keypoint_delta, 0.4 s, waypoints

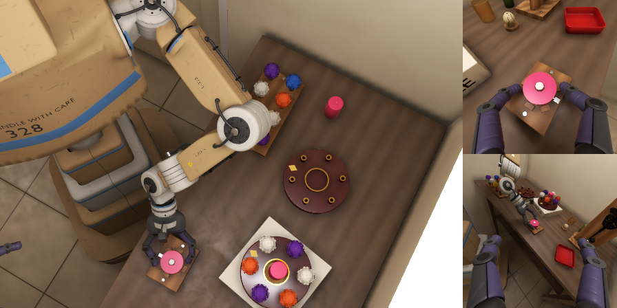R -439 1137 52, 87 48 13, 26 -23 -94, 126, tips 0 -74 146, 0 74 147. L -153 1381 111, 6 68 -73, -100 0 -8, 66, tips 0 41 146, 0 -41 147. Base. Camera 1422, 0 96 27, 100 0 0

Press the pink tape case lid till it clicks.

R500500500500500500500500500 L500484502525501502475501498t500487500i500512500
